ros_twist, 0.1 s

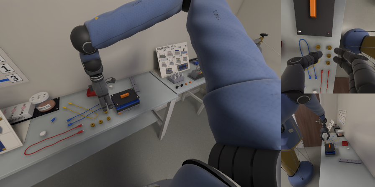R 596 -9 139, 0 0 -100, -99 -11 0, 34, tips 0 -29 177, 15 27 178, -15 27 178. Base. Camera 133 -36 591, 69 -29 -66, -39 -92 0

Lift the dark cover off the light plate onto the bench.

twist: {linear: {x: 0.098, y: -0.191, z: 0.022}, angular: {x: 0.00, y: 0.00, z: 0.00}}
gripper: {position: 0.034}
thumb: {thumb_x: 0.000, thumb_y: 0.000, thumb_z: 0.000}
index: {index_x: 0.000, index_y: 0.000, index_z: 0.000}
middle: {middle_x: 0.000, middle_y: 0.000, middle_z: 0.000}
cmd_vel: {linear: {x: 0.000, y: 0.000}, angular: {z: 0.00}}
